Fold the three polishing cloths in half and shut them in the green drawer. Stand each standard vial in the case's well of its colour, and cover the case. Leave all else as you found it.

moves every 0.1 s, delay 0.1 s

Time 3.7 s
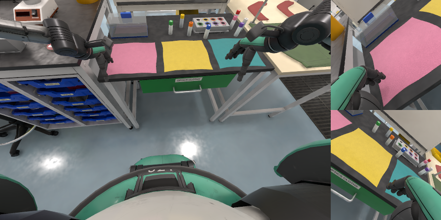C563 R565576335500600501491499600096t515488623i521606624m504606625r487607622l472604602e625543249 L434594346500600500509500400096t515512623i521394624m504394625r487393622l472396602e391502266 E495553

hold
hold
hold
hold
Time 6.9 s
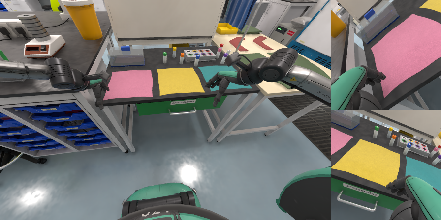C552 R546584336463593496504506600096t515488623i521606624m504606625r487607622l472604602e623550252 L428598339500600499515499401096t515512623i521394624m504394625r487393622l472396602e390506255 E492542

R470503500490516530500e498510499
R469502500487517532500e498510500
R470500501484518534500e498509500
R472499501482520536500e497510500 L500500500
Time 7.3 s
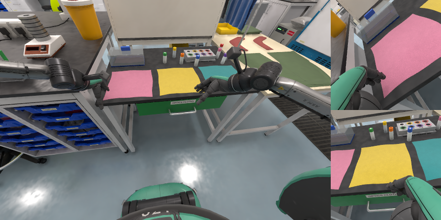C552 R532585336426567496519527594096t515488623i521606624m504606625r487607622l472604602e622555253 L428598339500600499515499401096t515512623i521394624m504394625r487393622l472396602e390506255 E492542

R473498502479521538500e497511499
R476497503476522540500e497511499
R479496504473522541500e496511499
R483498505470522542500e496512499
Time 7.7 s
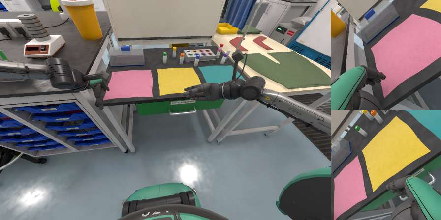C552 R519581338401511511516571568096t515488623i521606624m504606625r487607622l472604602e620560252 L428598339500600499515499401096t515512623i521394624m504394625r487393622l472396602e390506255 E492542

R487498506468521543500e496512498
R492501506466521543500e496513497
R495503507465520544500e495513498
R498507507463519545500e495513498
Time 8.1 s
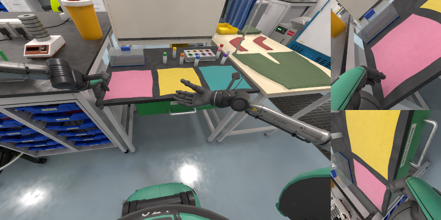C552 R516580341414470541483593532096t515488623i521606624m504606625r487607622l472604602e618565252 L428599339500600499515499401096t515512623i521394624m504394625r487393622l472396602e390506255 E492542

R501510507462518545500e494513498
R504514505462518545500e495512498
R505517504463517546500e494512497
R506521502464516545500e494513497
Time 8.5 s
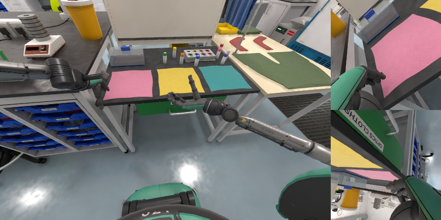C552 R518585346461461583424565495096t515488623i521606624m504606625r487607622l472604602e616570251 L428599339500600499515499401096t515512623i521394624m504394625r487393622l472396602e390506255 E492542

R505523499464514547500e493513496
R506526498465514546500e494512496
R506525496468513544500e494511496
R506527494471513543500e494511496
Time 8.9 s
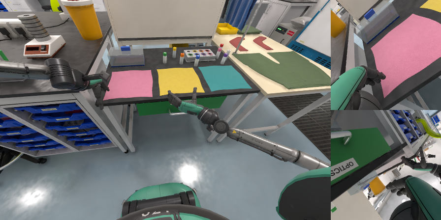C552 R522597346495495600400501495096t515488623i521606624m504606625r487607622l472604602e614575249 L428598339500600499515499401096t515512623i521394624m504394625r487393622l472396602e390506255 E492542

R505526493473513542500e494510496
R504526491475513541500e494510496
R504525490477512538500e494510496
R504524490480512536500e494509496
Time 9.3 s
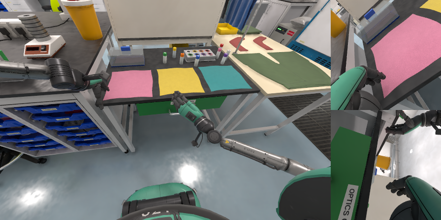C552 R524608343505528596414453518096t515488623i521606624m504606625r487607622l472604602e611579247 L428598339500600499515499401096t515512623i521394624m504394625r487393622l472396602e390506255 E492542

R504521490483512534500e494508497
R504519489485512531500e495507497
R504518489487511528500e495507497
R503516490489510525500e496506497
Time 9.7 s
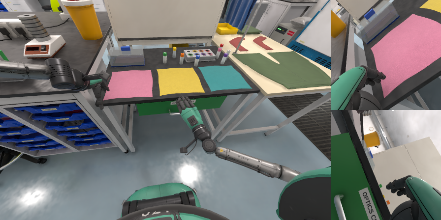C552 R526617338500552585449427545096t515488623i521606624m504606625r487607622l472604602e609582246 L428598339500600499515499401096t515512623i521394624m504394625r487393622l472396602e390506255 E492542

R503514491491509521500e496505497
R503511492493508518500e497504498
R503509493494507515500e497504498
R502507494495506512500e498503498
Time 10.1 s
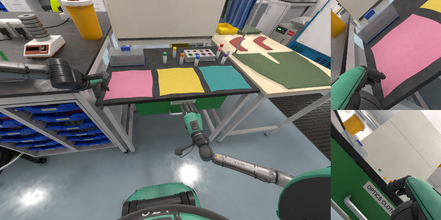C552 R527624334492562578481422560096t515488623i521606624m504606625r487607622l472604602e608584245 L428598339500600499515499401096t515512623i521394624m504394625r487393622l472396602e390506255 E492542

R501506495496504509500e498502499
R501503497498503506500e499501500
R501502499
R500500500500501501500
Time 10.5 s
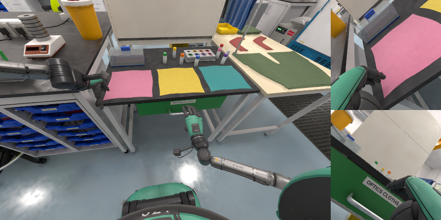C552 R527626333490564576491423564096t515488623i521606624m504606625r487607622l472604602e607585245 L428598339500600499515499401096t515512623i521394624m504394625r487393622l472396602e390506255 E492542

hold
hold
hold
Rt500505501i500495501m500495500r500495500l500497502
R500501502t500510501i500490501m500489500r500489500l500492504
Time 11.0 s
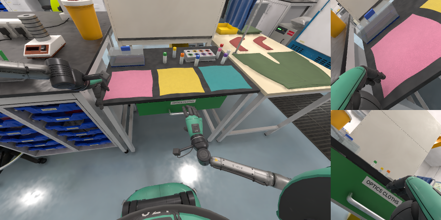C552 R527626333490564576492423564096t515489623i521604625m504605625r487606622l472604603e607585245 L428598339500600499515499401096t515512623i521394624m504394625r487393622l472396602e390506255 E492542

R500502503t500511501i500488501m500488500r500488500l500491504
R500502504t500513500i500488500m500488500r500488500l501492504
R499503504t500512500i500489500m500488500r500488500l501494503
R499504505t500512500i500489500m500488500r500488500l500491503
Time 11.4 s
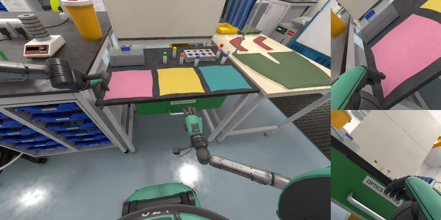C552 R527627334490564576492423564070t515504624i521589626m504590625r488590622l472594607e606586245 L428598339500600499515499401096t515512623i521394624m504394625r487393622l472396602e390506255 E492542

R500504505t500513500i500489500m500488500r500488500l500489502
R500503505t500512500i500488500m500488500r500488500l500488500
R499503505t500510500i500488500m500488500r500489500
R499503504t500508500i500495500m500495500r500495500
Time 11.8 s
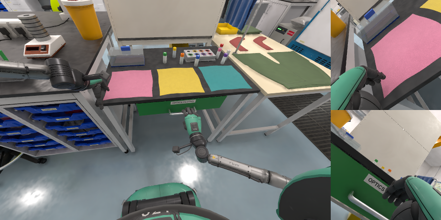C552 R527629337490564576492423564038t515520624i521573626m504573625r488573622l473578609e605587246 L428598339500600499515499401096t515512623i521394624m504394625r487393622l472396602e390506255 E492542

R499502504t500502500i500496500m500496500r500496500l499499499
R500503504t500503500l500495500
R500503505t500505499i500494499m500497499
R500503505t500500499i500499500m500499500
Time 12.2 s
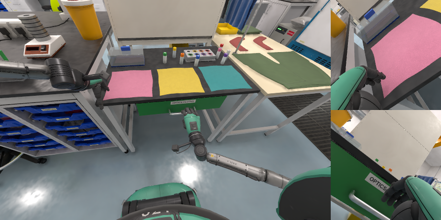C552 R527630339490564576492423564030t515524624i521568625m504570625r488571622l473574609e604588247 L428598339500600499515499401096t515512623i521394624m504394625r487393622l472396602e390506255 E492542

R499503505t499500500
R499504504t500498500
R499503504t500500501i500501500
R500503505
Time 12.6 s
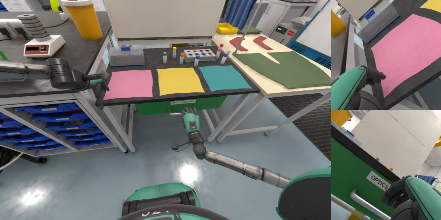C552 R526632341490564576492423564032t515523624i521570626m504570625r488571622l473573609e602589247 L428598339500600499515499401096t515512623i521394624m504394625r487393622l472396602e390506255 E492542

R500503505
R500503505
R499503504
R499503504
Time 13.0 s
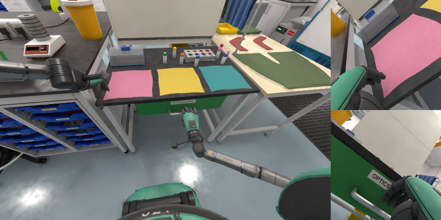C552 R526633343490564576492423564032t515523625i521570625m504570625r488571622l473573609e601590248 L428598339500600499515499401096t515512623i521394624m504394625r487393622l472396602e390506255 E492542

R499503504
R499503505
R500503505
R500503505
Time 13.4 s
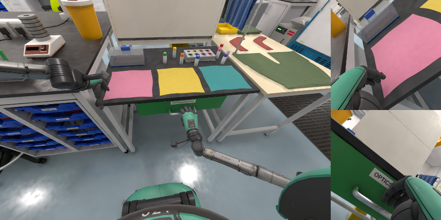C552 R526634345490564576492423564032t515523625i521570625m504570625r488571622l473573609e600591249 L428598339500600499515499401096t515512623i521394624m504394625r487393622l472396602e390506255 E492542

R499503504
R499503504
R499503504
R500503504
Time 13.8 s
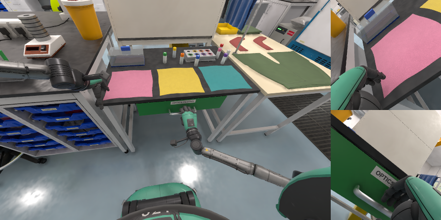C552 R526636346490564576492423564032t515523625i521570625m504570625r488571622l473573609e598592250 L428598339500600499515499401096t515512623i521394624m504394625r487393622l472396602e390506255 E492542

R500503504
hold
hold
hold
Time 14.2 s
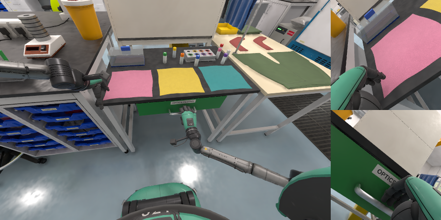C552 R526637347490564576492423564032t515523625i521570625m504570625r488571622l473573609e598592250 L428598339500600499515499401096t515512623i521394624m504394625r487393622l472396602e390506255 E492542

hold
Rt500503500i500498500m500498500r500498500l500498500
Rt500506500i500495500m500495500r500495500l500495500
Ri500495500m500495500r500495500
Rt500506500i500495500m500495500r500495500l500495500
Rt500505500i500495500m500495500r500495500l500495500
Rt500505500i500495500m500495500r500495500l500495500
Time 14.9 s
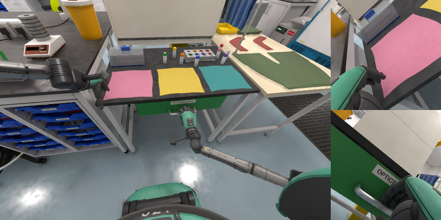C552 R526637347490564576492423564019t515530625i521564626m504564625r488565622l473567609e598592250 L428598339500600499515499401096t515512623i521394624m504394625r487393622l472396602e390506255 E492542

Rt500505500i500494500m500495500r500495500l500495500
Rt500505500i500499500m500500499r500500499l500495500
Rt500505500r500501499l500495500
Rt500505499l500495500
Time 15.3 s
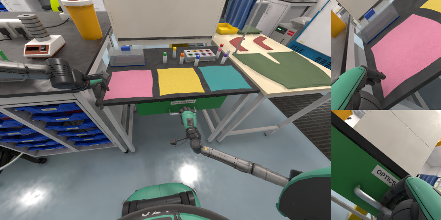C552 R526636348490564576492423564011t515536625i521561626m504562625r487562622l472561609e598592250 L428598339500600499515499401096t515512623i521394624m504394625r487393622l472396602e390506255 E492542

Rt500506499l500495500
Ri500495499m500499500l500499500
Rt502520492i499486495m500494498r500498499l500501500
Rt505534481i499478491m500490496r501495499
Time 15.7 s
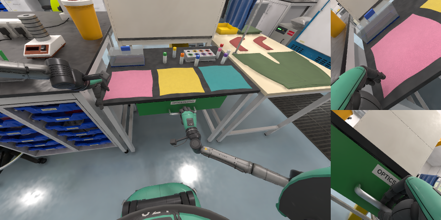C552 R526637347490564576492423564007t515540624i521561626m504562625r487563621l472557609e598592250 L428598339500600499515499401096t515512623i521394624m504394625r487393622l472396602e390506255 E492542

Rt506540475i499475489m501488495r501494498
Rt506538476
Ri499475489m501488495
Rt506537477i503475489
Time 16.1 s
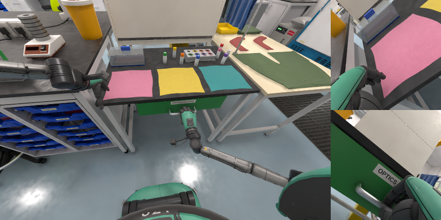C552 R526637347490565576491424564004t515542623i519560625m505562625r488563621l472558609e598592250 L428599339500600499515499401096t515512623i521394624m504394625r487393622l472396602e390506255 E492542

hold
Rt506538476i500476489m500489495r500496499
R500497496
R501497492
R502497486
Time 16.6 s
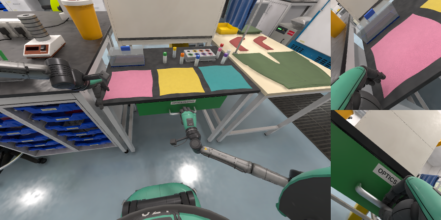C552 R526637347490565576491424564004t515542623i517561625m505562625r488564621l472558609e598592249 L428599339500600499515499401096t515512623i521394624m504394625r487393622l472396602e390506254 E492542

R502497481
R503497479
R503497478
R503497478
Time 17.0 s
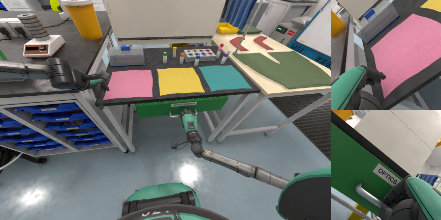C552 R526637341490565576491424564004t515542623i517561625m505562625r488564621l472558609e600591246 L428599339500600499515499401096t515512623i521394624m504394625r487393622l472396602e390506255 E492542

R503496478
R503496478
R503496478
R502497478
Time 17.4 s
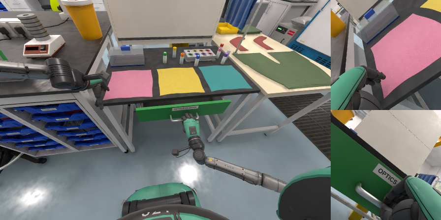C552 R528637333490565576491424564004t515542623i517561625m505562625r488564621l472558609e603589243 L428599339500600499515499401096t515512623i521394624m504394625r487393622l472396602e390506255 E492542

R502496478
R502496478
R502496478
R502496478
